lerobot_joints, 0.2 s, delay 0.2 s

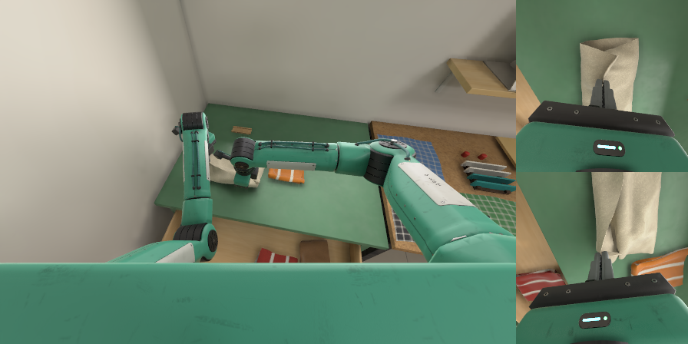R joints 64 13 -91 94 56 -82 5, 526 48 863, 15 4 -99, 97 -21 14, 2. L joints 29 -12 8 84 -17 -108 53, 637 214 854, 4 3 -100, 87 -49 2, 2. Torso joints 725. Base. Head 0 55. Camera 128 0 1505, 57 0 -82, 0 -100 0
{"right_j1.pos": 64.1, "right_j2.pos": 13.2, "right_j3.pos": -91.3, "right_j4.pos": 94.2, "right_j5.pos": 55.6, "right_j6.pos": -81.7, "right_j7.pos": 5.5, "right_grip.pos": 2, "left_j1.pos": 28.5, "left_j2.pos": -12.0, "left_j3.pos": 8.1, "left_j4.pos": 84.3, "left_j5.pos": -16.8, "left_j6.pos": -108.3, "left_j7.pos": 53.0, "left_grip.pos": 2, "t1.pos": 724.8, "forward.pos": 0.0, "left.pos": 0.0, "turn_left.pos": 0.0, "pan.pos": 0.0, "tilt.pos": 55.1}

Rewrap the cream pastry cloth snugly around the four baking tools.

{"right_j1.pos": 63.8, "right_j2.pos": 13.3, "right_j3.pos": -91.9, "right_j4.pos": 95.1, "right_j5.pos": 53.8, "right_j6.pos": -81.5, "right_j7.pos": 6.7, "right_grip.pos": 4, "left_j1.pos": 26.1, "left_j2.pos": -11.2, "left_j3.pos": 7.3, "left_j4.pos": 89.5, "left_j5.pos": -14.6, "left_j6.pos": -109.0, "left_j7.pos": 57.0, "left_grip.pos": 4, "t1.pos": 725.7, "forward.pos": 0.1, "left.pos": 0.0, "turn_left.pos": 0.0, "pan.pos": 0.0, "tilt.pos": 55.1}
